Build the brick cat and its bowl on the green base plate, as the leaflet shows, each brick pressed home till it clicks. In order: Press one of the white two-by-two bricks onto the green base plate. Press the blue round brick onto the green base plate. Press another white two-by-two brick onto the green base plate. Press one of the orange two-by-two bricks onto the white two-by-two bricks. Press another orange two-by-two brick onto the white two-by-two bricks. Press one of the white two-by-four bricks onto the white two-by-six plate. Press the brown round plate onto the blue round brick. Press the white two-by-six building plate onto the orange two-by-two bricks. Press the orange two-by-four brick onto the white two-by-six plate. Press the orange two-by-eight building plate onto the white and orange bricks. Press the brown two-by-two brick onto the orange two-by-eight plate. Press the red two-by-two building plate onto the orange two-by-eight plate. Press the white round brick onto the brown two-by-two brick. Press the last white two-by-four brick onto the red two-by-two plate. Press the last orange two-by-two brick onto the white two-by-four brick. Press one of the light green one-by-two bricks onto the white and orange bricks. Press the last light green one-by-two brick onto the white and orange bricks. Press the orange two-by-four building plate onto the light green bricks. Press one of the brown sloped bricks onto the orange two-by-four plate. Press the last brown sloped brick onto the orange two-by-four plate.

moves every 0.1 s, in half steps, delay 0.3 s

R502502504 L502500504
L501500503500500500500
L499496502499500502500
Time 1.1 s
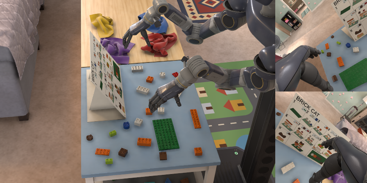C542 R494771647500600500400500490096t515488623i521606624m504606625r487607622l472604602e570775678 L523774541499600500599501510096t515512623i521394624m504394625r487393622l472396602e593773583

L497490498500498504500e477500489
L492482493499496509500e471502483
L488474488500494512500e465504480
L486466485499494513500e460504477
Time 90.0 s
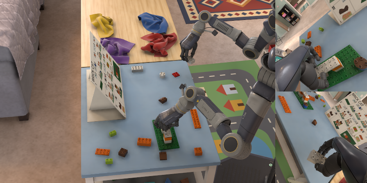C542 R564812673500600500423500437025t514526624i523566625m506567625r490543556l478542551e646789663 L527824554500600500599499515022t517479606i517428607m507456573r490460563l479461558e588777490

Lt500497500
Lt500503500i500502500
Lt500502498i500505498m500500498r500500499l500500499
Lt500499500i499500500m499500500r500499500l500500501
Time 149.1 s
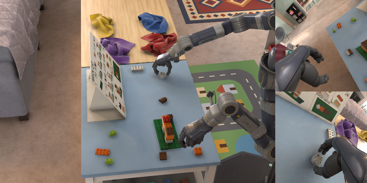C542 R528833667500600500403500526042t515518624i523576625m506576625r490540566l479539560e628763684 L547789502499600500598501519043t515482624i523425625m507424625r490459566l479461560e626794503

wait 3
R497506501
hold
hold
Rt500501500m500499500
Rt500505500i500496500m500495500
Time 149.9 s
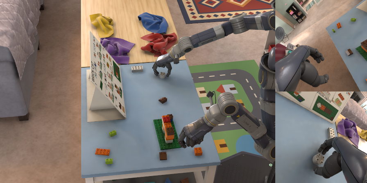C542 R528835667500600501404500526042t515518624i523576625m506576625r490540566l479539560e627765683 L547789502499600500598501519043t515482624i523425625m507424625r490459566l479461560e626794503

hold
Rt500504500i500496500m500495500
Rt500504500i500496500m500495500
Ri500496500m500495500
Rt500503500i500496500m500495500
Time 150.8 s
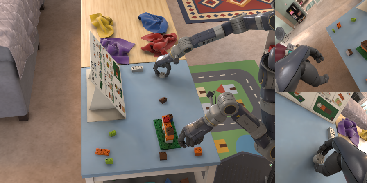C542 R528835667500600501404500526028t515524624i524567625m506567626r490540566l479539560e627765683 L547789502499600500598501519043t515482624i523425625m507424625r490459566l479461560e626794503

Rt502519495i499495498m500491497r500500497l500500497
Rt501518496l501500497
R500490500t501518495i499492498m500491497r500500497
R503470495498502499500t501518495i499491498m500490496r500500497l501501498
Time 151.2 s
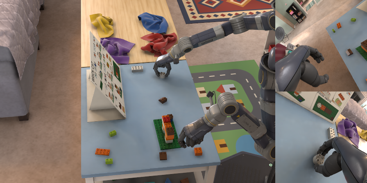C542 R528835667500600500404500526027t515525624i524566625m506566625r490540566l478539559e627764683 L547789502499600500598501519043t515482624i523425625m507424625r490459566l479461560e626794503

R509456473498506499500l501500498
R519450444500510500500r500500497l500500498
R527450423500514500500t501520494i498491497m499489496r500500497l500500498e483498493
R531458416498516499500t502523493i498490497m499488496l500500498e473500487
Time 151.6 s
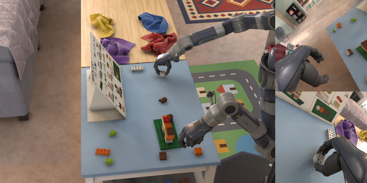C542 R529830666500600500404500528025t516526624i524566625m507566625r490540562l479540556e628764684 L547789502499600500598501518043t515482624i523425625m507424625r490459566l479461560e626794503

R530464413498516499500t502525491i498488496m499487494r500501497l500501498e463504476
R531464411501518498500t502527491m500487494l500501498e452504467
R531464411501518498500e444502461
R531464411498516499500t502526491r500501499l500501499e438500455
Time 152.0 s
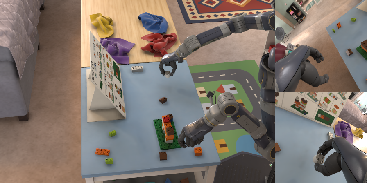C542 R535819648500600500407500538024t515526624i523566625m506565625r490540559l479540553e628764684 L548789502499600500598500519043t515482624i523425625m507424625r490459566l479461560e626794502

R531464411498516499500
R530464413501516498500
R528468417501516498500r499502499
R527470423499516497500e431490427
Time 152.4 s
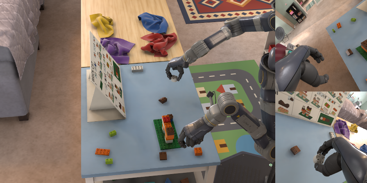C542 R543808626499600499414500551024t515527624i524566625m506565625r490541557l478541551e617766676 L547789502499600500598501519043t515482624i523425625m507424625r490459566l479461560e626794502

R522476439498512499500e442486436
R514484460500508500500
R508494479
R501500494t501518495i499492498m499491497l500500499
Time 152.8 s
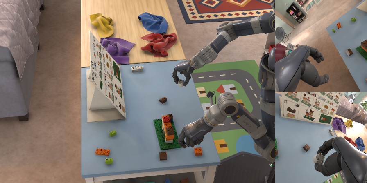C542 R548801610500600500420500560024t515527624i524566625m506565625r490543556l478542551e608766666 L547789502499600500598501519043t515482624i523425625m507424625r490459566l479461560e626794502

hold
hold
R500504504498500499500
B501499503
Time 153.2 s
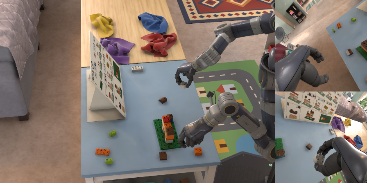C542 R550799605500600500422500562024t515526624i524566625m506566625r490543556l478542551e604765661 L547789502499600500598501519043t515482624i523425625m507424625r490459566l479461560e626794502

B503497511
B505494522
B508491533
B511488542
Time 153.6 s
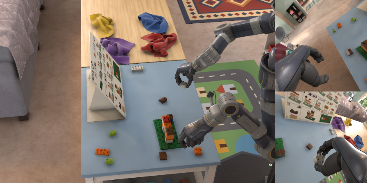C542 R550799604500600499421500562024t515526624i524566625m505566625r490543556l478542550e604765661 L548789501499600500598501519043t515482624i523425625m507424625r490459566l479461560e626794502

B514486551
B516484559
B518482566
B519481570
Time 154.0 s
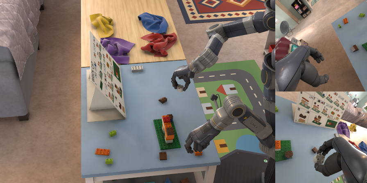C542 R544799597500600499415500553024t515526624i524566625m505566625r490543556l478542550e594765660 L554789495499600500595501530043t515482624i523425625m507424625r490459566l479461560e631794504

B520480574
B520480576
B521480577
B521480575
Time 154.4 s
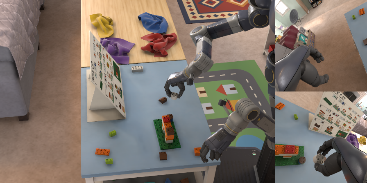C542 R536799583500600499406500534024t515526624i524566625m505566625r490543556l478542550e573765655 L567789485499600500587501549043t515482624i523425625m507424625r490459566l479461560e640794509

L498506499501500498500 B520479574
B518480570
B516484563
B514487555
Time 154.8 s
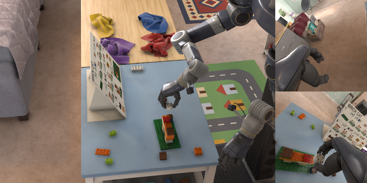C542 R529800566501600499401501511024t515526624i524566625m505566625r490543556l478542550e550765642 L582789477500600500573500568043t515482624i523425625m507424625r490459566l479461560e649794518

B512490547
B510492538
B508494527
L502500504 B505496516
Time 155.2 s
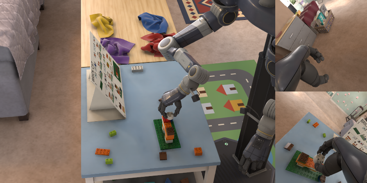C542 R530800549501600500400501491024t515526624i524566625m505566625r490543556l478542550e531765625 L599789473500600500558500582043t515482624i523425625m507424625r490459566l479461560e656794529

hold
hold
hold
hold
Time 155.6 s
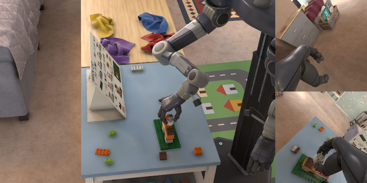C542 R529800544501600500401501485024t515526624i524566625m505566625r490543556l478542550e527765620 L603789472500600500553500585043t515482624i523425625m507424625r490459566l479461560e657794531

hold
R501488503
R501482503t500518494
R503514502
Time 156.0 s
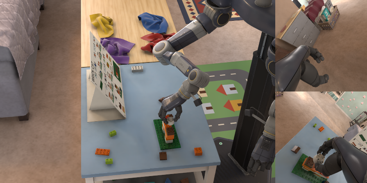C542 R530800544501600500401501485024t515526624i524566625m505566625r490543556l478542550e527765620 L603789472500600500553500585043t515482624i523425625m507424625r490459566l479461560e658794530

R503552502
R501556503
R499538502501500503500
R502518501t501518495e499498497
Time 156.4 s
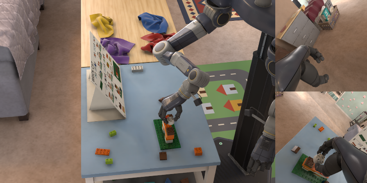C542 R530801544501600500401501485024t515527624i524566625m505566625r490543556l478542550e527765620 L603789472500600500553500585043t515482624i523425625m507424625r490459566l479461560e658794530

R503506502e497494498
hold
hold
hold
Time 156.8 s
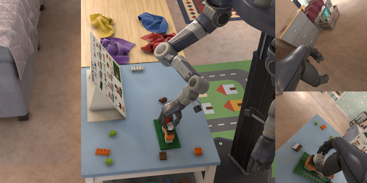C542 R530808544500600500401500485024t515527624i524566625m505566625r490543556l478542550e529768621 L603789472500600500553500585043t515482624i523425625m507424625r490459566l479461560e658794530

hold
R502500504
R504498505
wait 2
R500508500498502499500
R499516497500506500500
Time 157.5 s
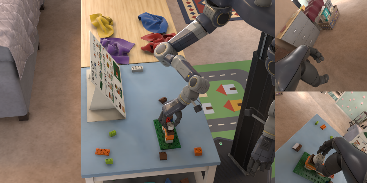C542 R530808545500600500401500485024t515526624i524566625m505566625r490543556l478542550e529768621 L603789472500600500553500585043t515482624i523425625m507424625r490459566l479461560e657794531

R501516498500504500500
R502512501
hold
Rt502519495i498490497m501489496
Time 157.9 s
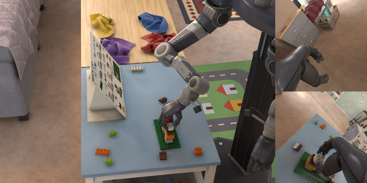C542 R530809544500600500401500487024t515526624i524566625m505566625r490543556l478542550e529768621 L603789472500600500553500585043t515482624i523425625m507424625r490459566l479461560e657794531

Rt502522493i498489496m500488495
R501504503t503525493i498487496m500487495
Rt503526492
R501504503500502500500t503526491
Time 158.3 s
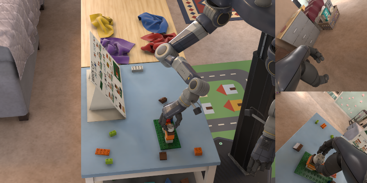C542 R530810544500600500401500488024t515526624i523565625m506566625r490543556l478542550e530769621 L603789472500600500553500585043t515482624i523425625m507424625r490459566l479461560e657794531

Rm500487495
R501508503
R501514503
R501518503
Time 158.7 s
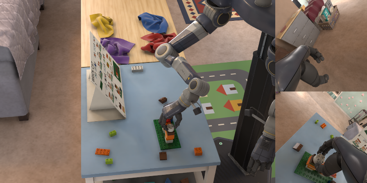C542 R530810544500600500401500488024t515527624i523565625m506566625r490543556l478542550e530769620 L603789472500600500553500585043t515482624i523425625m507424625r490459566l479461560e657794531

R501518503
R501516503
hold
hold
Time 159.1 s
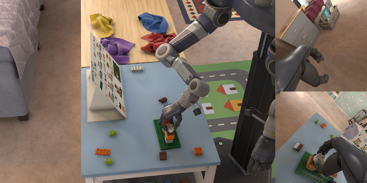C542 R530811544499600500401499488024t515526624i524565625m507565625r490543556l478542550e530769621 L604789472500600500553500585043t515482624i523425625m507424625r490459566l479461560e657793531

R501510503t502514497i499494498m500493498
R501504503t500501500i500500501m500499500
R501504503t500499500i500502500m500501500
R502502504t500498500i500503500m500503500
R502498504t500497500i500504500m500504500
R501494503t500493500i500508500m500509500r500499502l500499501
